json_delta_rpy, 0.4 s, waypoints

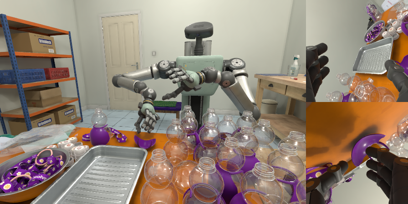R 565 -277 753, 84 3 -54, 27 84 48, 30, tips 0 -24 144, 23 23 147, 0 23 146, -23 23 146. L 614 -144 962, 67 -72 -16, -52 -31 -80, 98, tips 0 58 146, 23 -57 147, 0 -57 147, -23 -57 147. Camera 1229 -74 1061, -95 -21 -25, -21 98 -2

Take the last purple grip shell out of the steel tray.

{"right": {"position": {"x": 4.1, "y": 0.6, "z": -5.1}, "rotation": {"roll": 0.1, "pitch": 0.0, "yaw": 0.0}, "grip": 0.25, "thumb": {"thumb_x": 0.0, "thumb_y": -1.2, "thumb_z": 0.1}, "index": {"index_x": 0.0, "index_y": 0.0, "index_z": -1.0}, "middle": {"middle_x": 0.0, "middle_y": 0.4, "middle_z": -0.1}, "ring": {"ring_x": 0.0, "ring_y": 0.7, "ring_z": 0.1}}, "left": {"position": {"x": -0.3, "y": 0.1, "z": 0.3}, "rotation": {"roll": -0.1, "pitch": 0.0, "yaw": 0.0}, "grip": 0.81, "thumb": {"thumb_x": 0.0, "thumb_y": 2.8, "thumb_z": -0.2}, "index": {"index_x": 0.0, "index_y": -1.9, "index_z": -0.1}, "middle": {"middle_x": 0.0, "middle_y": -1.9, "middle_z": -0.2}, "ring": {"ring_x": 0.0, "ring_y": -1.8, "ring_z": -0.1}}}
